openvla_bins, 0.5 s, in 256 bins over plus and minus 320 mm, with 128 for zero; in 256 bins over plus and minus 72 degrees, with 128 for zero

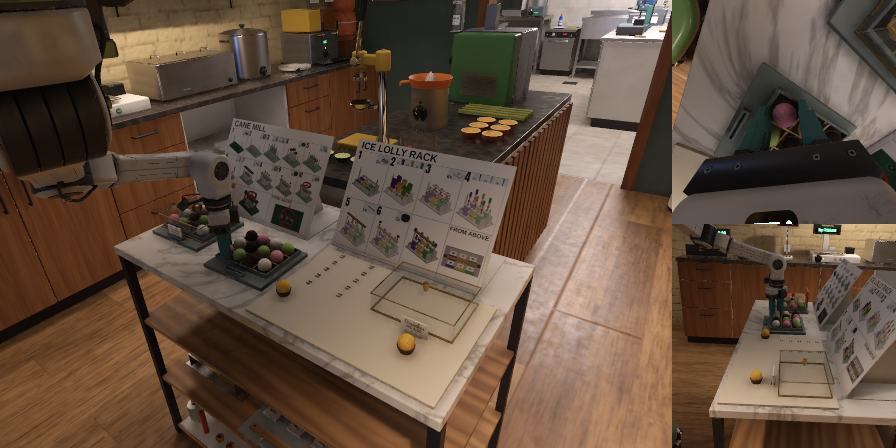R -289 64 1152, 4 88 47, -17 -46 87, 39. Base. Camera 1450, -4 -88 -47

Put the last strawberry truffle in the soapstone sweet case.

129 119 122 128 127 128 99 128 128 128
